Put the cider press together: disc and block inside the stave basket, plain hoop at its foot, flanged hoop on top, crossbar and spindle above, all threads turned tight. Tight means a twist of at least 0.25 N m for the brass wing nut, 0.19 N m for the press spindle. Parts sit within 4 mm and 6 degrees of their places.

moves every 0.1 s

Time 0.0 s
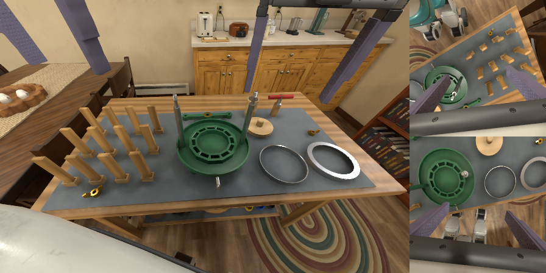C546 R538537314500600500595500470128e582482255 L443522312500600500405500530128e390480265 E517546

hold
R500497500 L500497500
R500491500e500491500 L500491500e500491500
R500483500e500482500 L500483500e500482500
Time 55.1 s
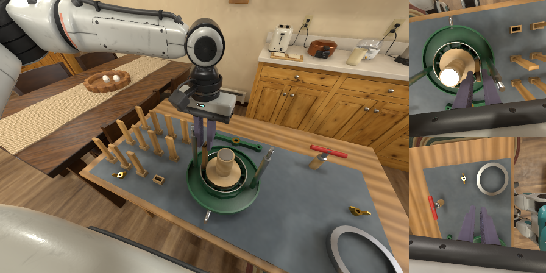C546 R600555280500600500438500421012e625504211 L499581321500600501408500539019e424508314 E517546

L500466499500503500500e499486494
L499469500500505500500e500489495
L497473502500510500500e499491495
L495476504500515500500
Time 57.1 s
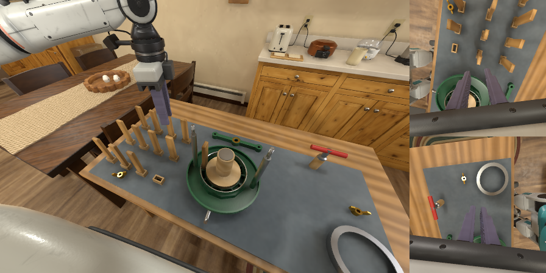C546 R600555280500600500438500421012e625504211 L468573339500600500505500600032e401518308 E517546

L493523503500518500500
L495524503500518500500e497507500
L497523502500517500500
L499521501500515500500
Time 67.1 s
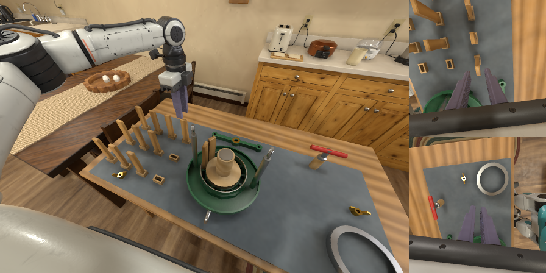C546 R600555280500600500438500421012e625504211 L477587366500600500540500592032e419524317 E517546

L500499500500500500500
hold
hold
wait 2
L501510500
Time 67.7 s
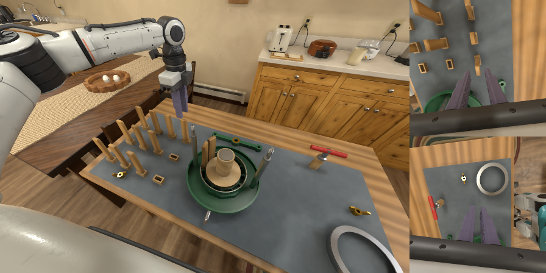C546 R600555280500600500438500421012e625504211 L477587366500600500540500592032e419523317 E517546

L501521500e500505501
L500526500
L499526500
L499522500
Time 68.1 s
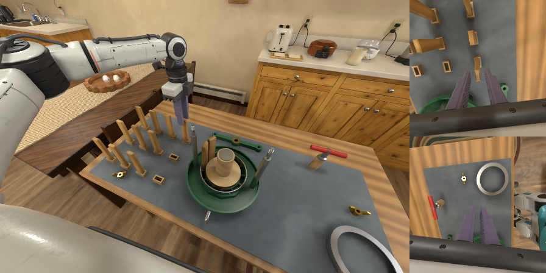C546 R600555280500600500438500421012e625504211 L477597366500600500540500592032e419527318 E517546

L500516500
L500508500
hold
hold
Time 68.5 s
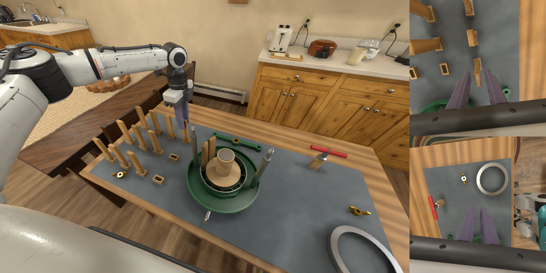C546 R600555280500600500438500421012e625504211 L477601366500600500540500592032e419529318 E517546

L500500500500500500468
hold
hold
hold
hold
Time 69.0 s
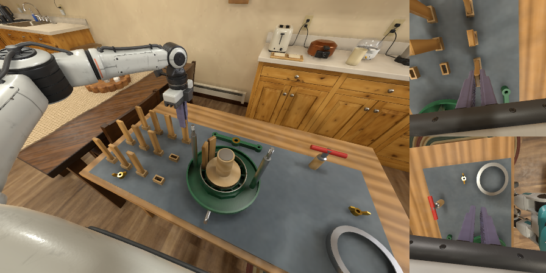C546 R600555280500600500438500421012e625504211 L477601366500600500540500592010e418529318 E517546

hold
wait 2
L500492500
L500482500500501500500
L501471499500504500500
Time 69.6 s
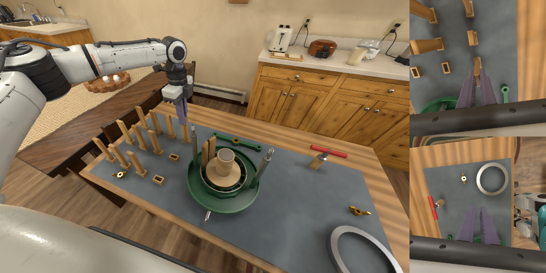C546 R600555280500600500438500421012e625504211 L477596366500600500541500591010e418528318 E517546

L501464499500508500500
L503458496500512501500e505481498
L505453493500515501500e506477497
L509452488500516500500e506477496
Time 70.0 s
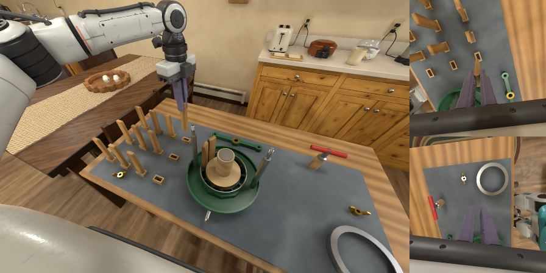C546 R600555280500600500438500421012e625504211 L479577363500600500558500582010e420520317 E517546

L513454482499517500500
L517459476499517500500
L521464472500517500500
L524471467500517500500
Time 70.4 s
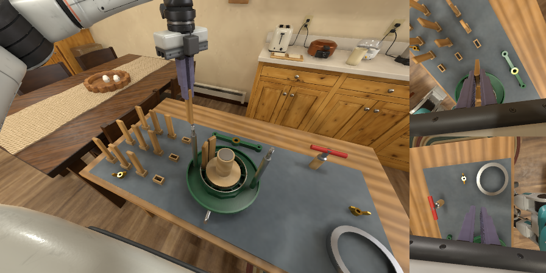C546 R600555280500600500438500421012e625504211 L487559352500600500577500564010e423512315 E517546

L526477463500517500500e511485497
L526482460499517500500e511487497
L524485458499517500500e509489497
L517486455499517500500e502485493
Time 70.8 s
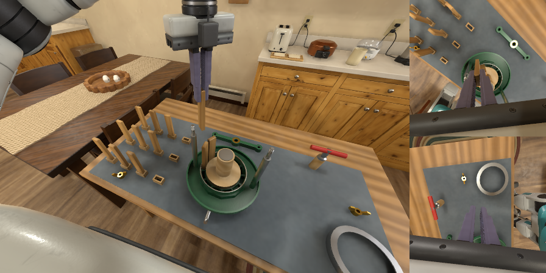C546 R600555280500600500438500421012e625504211 L497552334500600500591500541010e428506314 E517546

L509487452499517500500e497483491
L502491451499517499500e493488492
L498500454499516499500e490496496
L497521470499513500500e491507502
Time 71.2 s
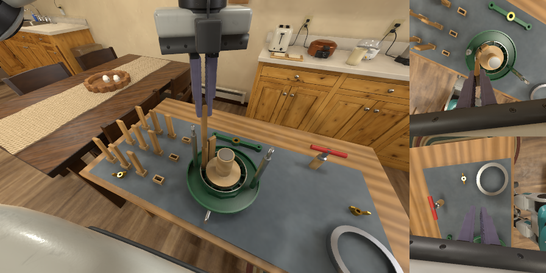C546 R600555280500600500438500421012e625504211 L498550314500600501599500517010e425500311 E517546

L499541487499509500500e493517507
L500550497e494522509
L500549499e496520508
L500542500500500500500
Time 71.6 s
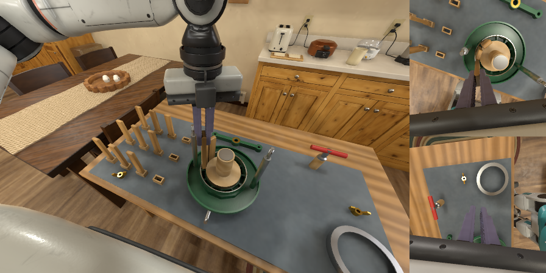C546 R600555280500600500438500421012e625504211 L498571312500600500599500511010e423508314 E517546

L499535500
L499527500e499518506
L500519500
L500510500
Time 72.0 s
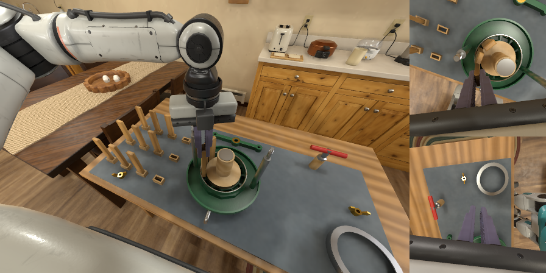C546 R600555280500600500438500421012e625504211 L498582312500600500599500511010e423516316 E517546

hold
hold
hold
L501500501
L501502502
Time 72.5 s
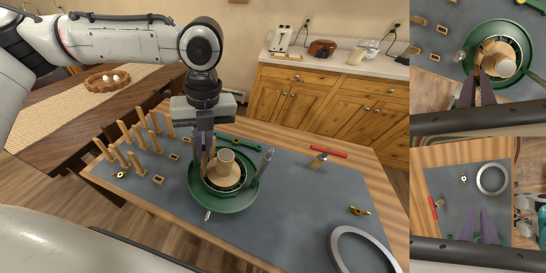C546 R600555280500600500438500421012e625504211 L498582312500600500599500511010e423516317 E517546

L500505502499500500500
L500506501
L500505501
L500505500
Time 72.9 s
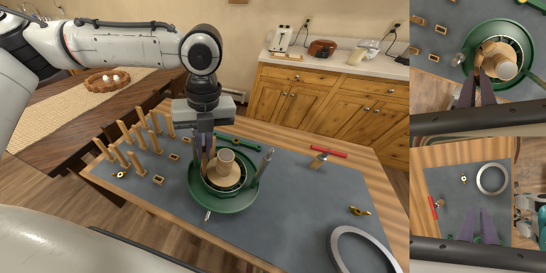C546 R600555280500600500438500421012e625504211 L498585313500600499599500511010e423517317 E517546

L500505500
L500505500
L500505500
L500505500
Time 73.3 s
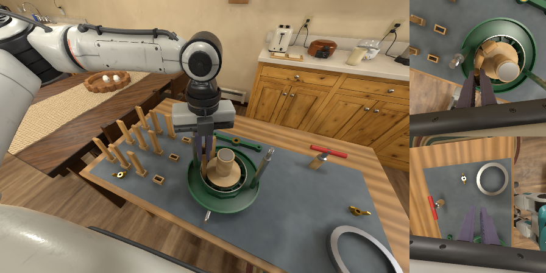C546 R600555280500600500438500421012e625504211 L498587313500600499599500511010e423519317 E517546

L500505500
L500506500
L500504500500500500510
L500502500500500500509
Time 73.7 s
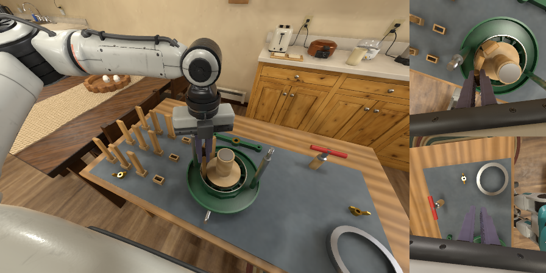C546 R600555280500600500438500421012e625504211 L498589312500600499599500511010e423520318 E517546

hold
hold
hold
hold
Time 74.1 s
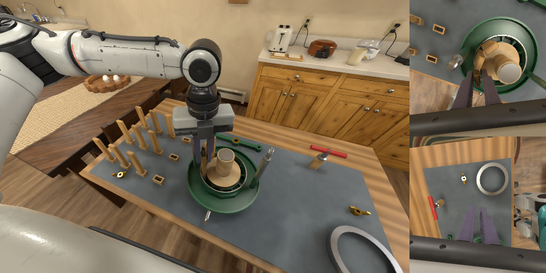C546 R600555280500600500438500421012e625504211 L498589312500600499599500511019e423520318 E517546

hold
hold
hold
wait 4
L500491500
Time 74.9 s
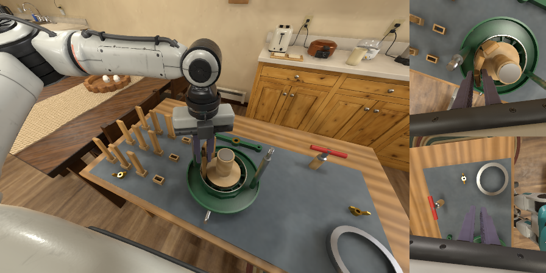C546 R600555280500600500438500421012e625504211 L498589312500600499599500511019e423520318 E517546

L500481500
L500473500500498500500
L497469499500496500500
L487472496500491500500e487485492
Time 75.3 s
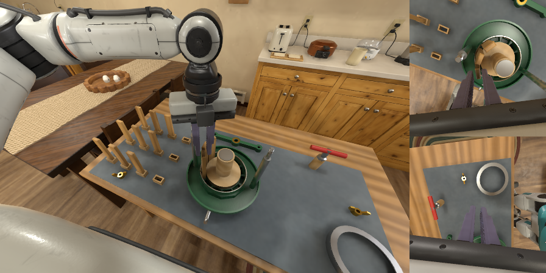C546 R600555280500600500438500421012e625504211 L497578312500600499599500514019e422515316 E517546

L475480493500485500500e476488489
L466493492500483500500e468497488
L463505493500482500513e463505487
L461510497500482501500e462508485
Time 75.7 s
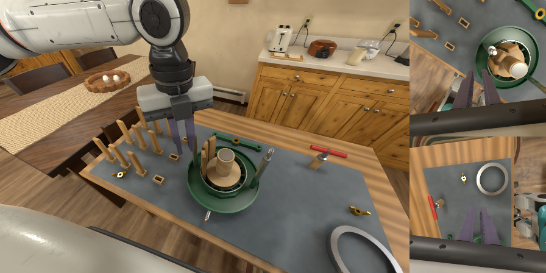C546 R600555280500600500438500421012e625504211 L484574309501600500592499538019e408513311 E517546

L461510501500483501500
L461510504499483501500
L461511507499482501500
L461511511500482501500
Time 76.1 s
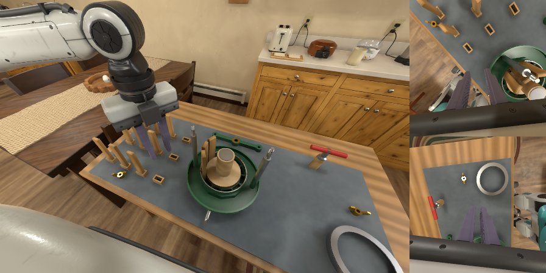C546 R600555280500600500438500421012e625504211 L467579311501600499579500562032e392519303 E517546

L462510513500483501500
L463510514500483500500
L464510515500483500500
L465510515500483501500
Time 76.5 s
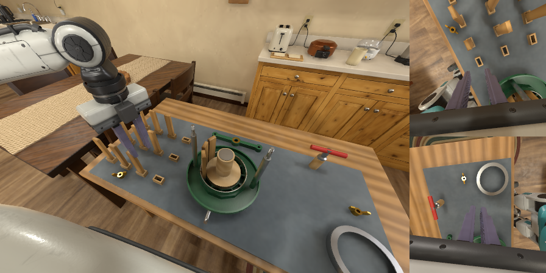C546 R600555280500600500438500421012e625504211 L450583317501600499559500580032e379526292 E517546

L467509514501484501500
L472507512501486501500
L478506509500490501500
L488503505500495501500
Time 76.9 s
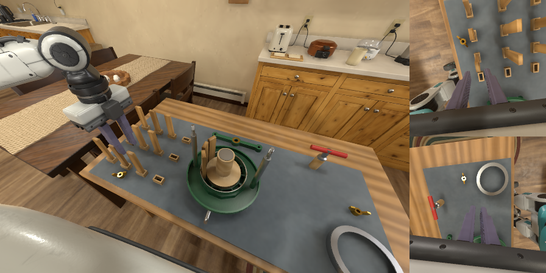C546 R600555280500600500438500421012e625504211 L438587323500600500541500591032e374531285 E517546

hold
hold
hold
L500510501
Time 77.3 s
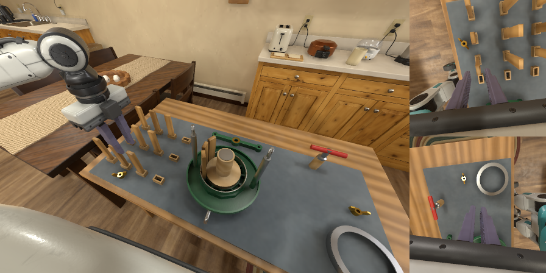C546 R600555280500600500438500421012e625504211 L437587323500600500540500592032e373531284 E517546

L500521501
L500526500
L500526499e498503497
L500521500e499499498
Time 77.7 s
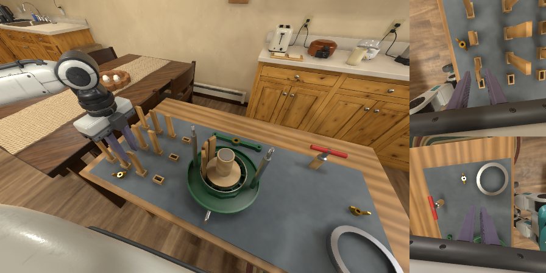C546 R600555280500600500438500421012e625504211 L437597323500600500540501592032e373533284 E517546

L501515500e498502499
L501508500e500502500
L500503500
hold
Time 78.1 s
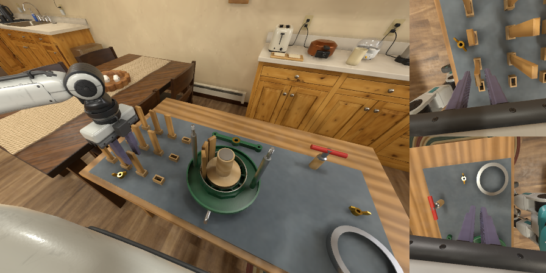C546 R600555280500600500438500421012e625504211 L437601323500600500540500592032e373533284 E517546

L500500500500500500468
hold
hold
hold
hold
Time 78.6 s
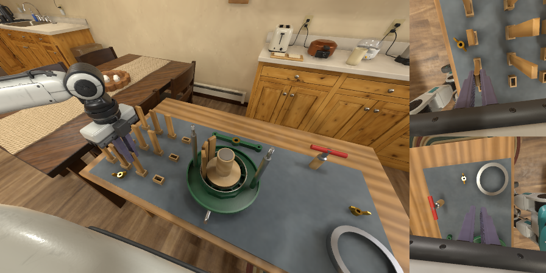C546 R600555280500600500438500421012e625504211 L437601323500600500540500592010e373533284 E517546

hold
hold
hold
L500490500
L500480500500499500500
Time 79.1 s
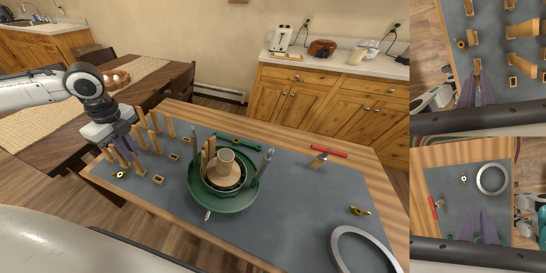C546 R600555280500600500438500421012e625504211 L437600323500600500540500592010e373533284 E517546

L503470500500498500500
L507464502500496500500
L518461506500494500500
L529461509500492500500
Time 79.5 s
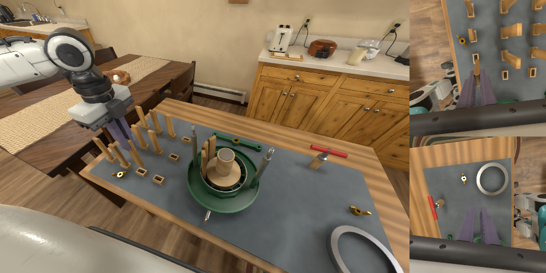C546 R600555280500600500438500421012e625504211 L441585324500600500535500594010e376528288 E517546

L538466512500492500500e529475531
L543471513500492500500e534474531
L545475514500492500500e538476529
L547477514500492499500e540478526
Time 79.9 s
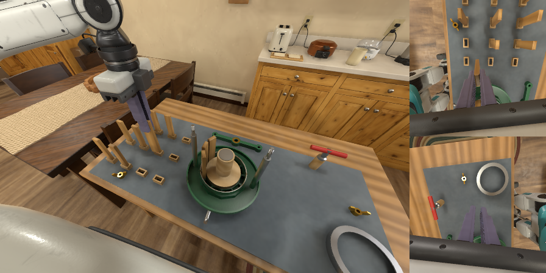C546 R600555280500600500438500421012e625504211 L459571330499600500523500597010e391517301 E517546

L547477512500491499500
L547477510500491499500
L548477508501492500500
L549477506501492500500
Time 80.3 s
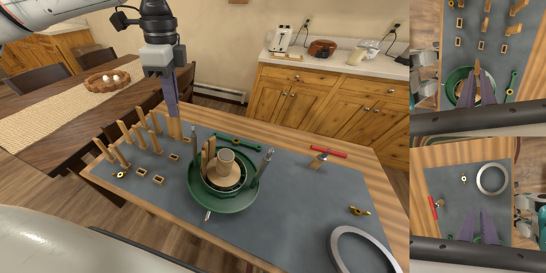C546 R600555280500600500438500421012e625504211 L480561334499600499509501600010e411509310 E517546

L549477502501492499500e546480506
L548478498500492499500e545481502
L548479493500492499500e545484500
L546485490501492500500e543487498
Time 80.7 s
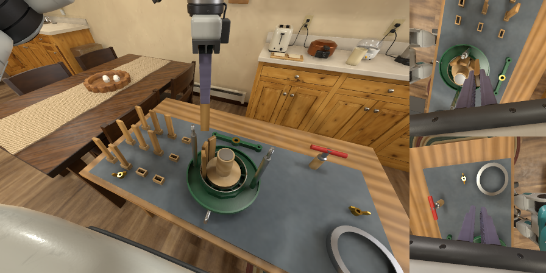C546 R600555280500600500438500421012e625504211 L502551333500600499497501600010e432501312 E517546

L535508492501493500500e528498501
L522532495500495499500e512511506
L509547498500497499500e500519509
L502551500e495520509
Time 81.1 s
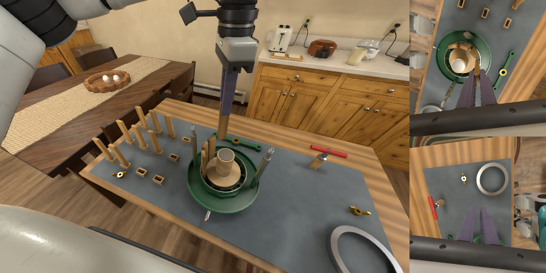C546 R600555280500600500438500421012e625504211 L513562331500600500489500599010e440504314 E517546

L499546500
L499538500
L500529500
L500521500
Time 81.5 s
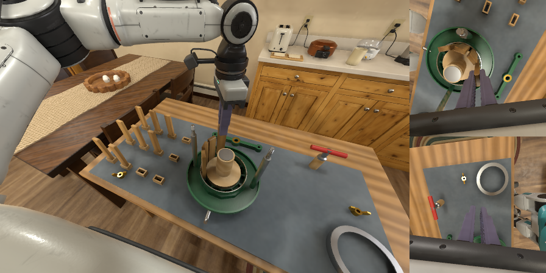C546 R600555280500600500438500421012e625504211 L513579331500600500489500599010e439511317 E517546

L500511500
hold
hold
hold
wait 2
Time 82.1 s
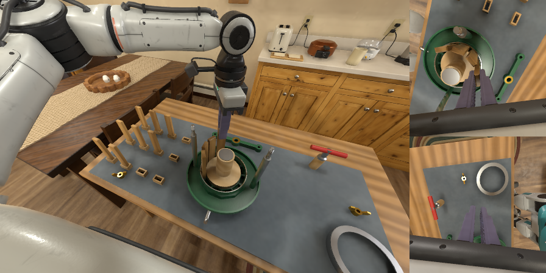C546 R600555280500600500438500421012e625504211 L513582331500600500489500599010e439513318 E517546

L500502500
L499504500
L499505500
L500505500
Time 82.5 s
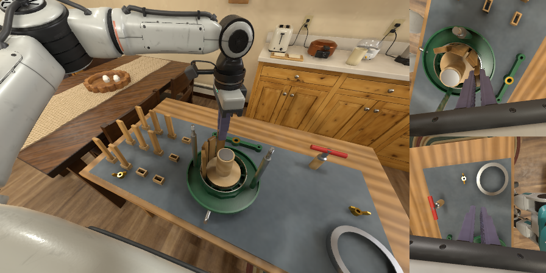C546 R600555280500600500438500421012e625504211 L512584331500600500489500599010e438514318 E517546

L500506500
L500506500
L500505500
L500505500
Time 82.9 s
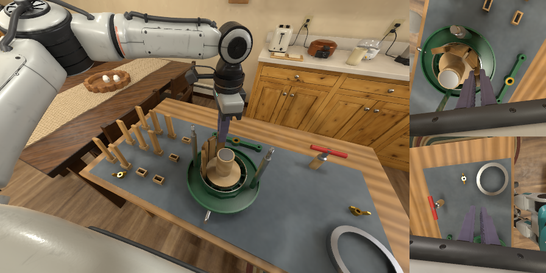C546 R600555280500600500438500421012e625504211 L512586331500600500489500599010e438515318 E517546

L500505500e500500500
L500506500e500500500
L500505499
L500505499500500500510
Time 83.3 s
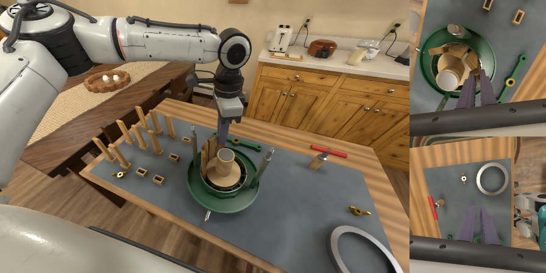C546 R600555280500600500438500421012e625504211 L512588331500600501489499599010e438515318 E517546

L500503500499500500509
L500501500
hold
hold
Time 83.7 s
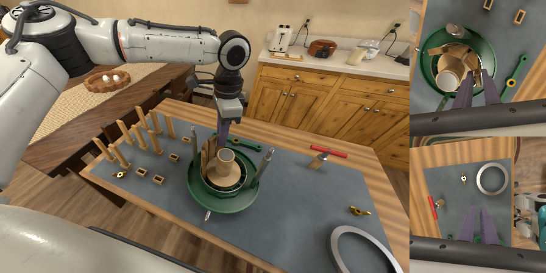C546 R600555280500600500438500421012e625504211 L512589331500600500488500599019e438516318 E517546

hold
hold
hold
hold
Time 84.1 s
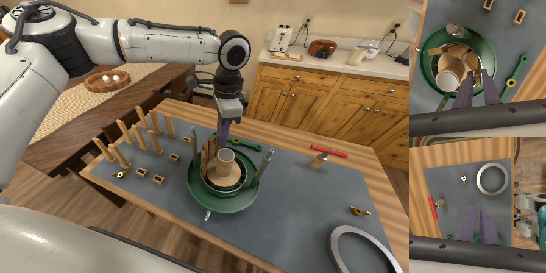C546 R600555280500600500438500421012e625504211 L512589331500600499488501599019e438516318 E517546

hold
L500491500
L500481500
L499472500
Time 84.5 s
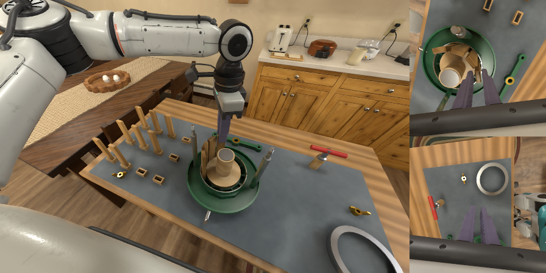C546 R600555280500600500438500421012e625504211 L512583331500600500489500599019e438514318 E517546

L496469501500502500500e497485495
L481474505500506500500e484488495
L465484509500509500500e469496496
L456497512500510500500e461504496
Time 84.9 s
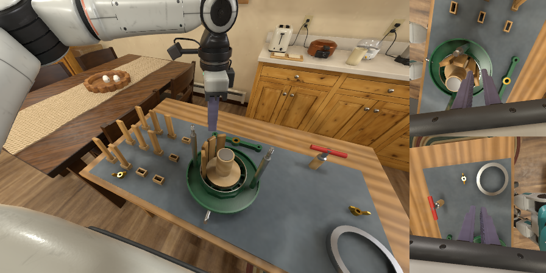C546 R600555280500600500438499421012e625504211 L504574333500600500496500600019e431510316 E517546

L453507513500511500513e459509495
L452511513500511501500e459511493
L452512513500511501500e460512491
L452512512500511500500e462512489
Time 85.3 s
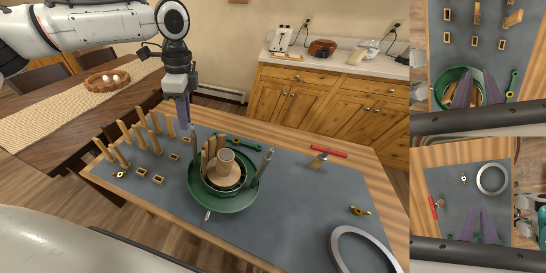C546 R600555280500600500438500421012e625504211 L481578339501600500516500599032e412514313 E517546

L452512513500510500500
L453512513500510501500
L454512513500510501500
L457511511500510501500
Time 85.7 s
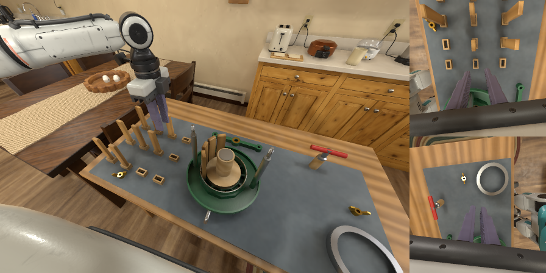C546 R600555280500600500438500421012e625504211 L460584345501600500531500595032e397521307 E517546

L462510510500509501500
L470507508500507501500e484503488
L477505506500505500500
L488502504
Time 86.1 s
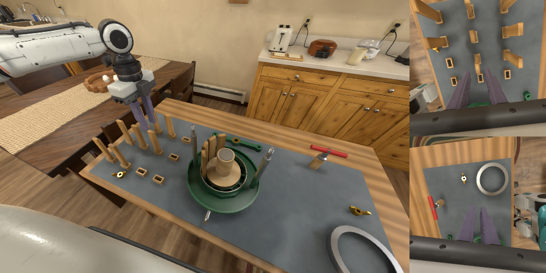C546 R600555280500600500438500421012e625504211 L448587348501600500540500592032e389523302 E517546

hold
L500500500
hold
L500502500
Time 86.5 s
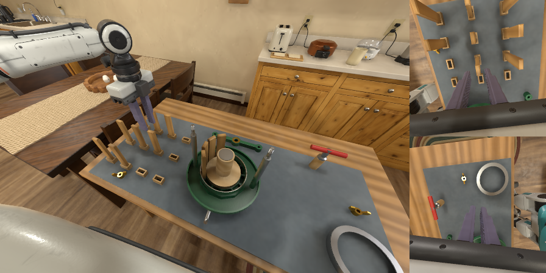C546 R600555280500600500438500421012e625504211 L447587348500600500540500592032e389524301 E517546

L500510500
L500520500
L500525500
L500526500
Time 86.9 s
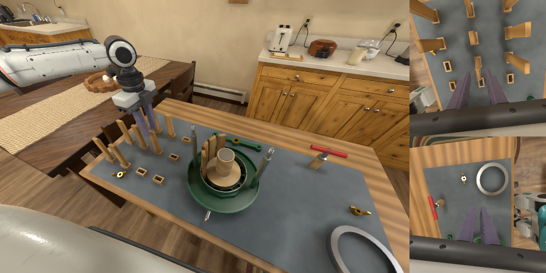C546 R600555280500600500438500421012e625504211 L448596348500600500540500592032e389526302 E517546

L500522500
L501516500
L500508500
hold
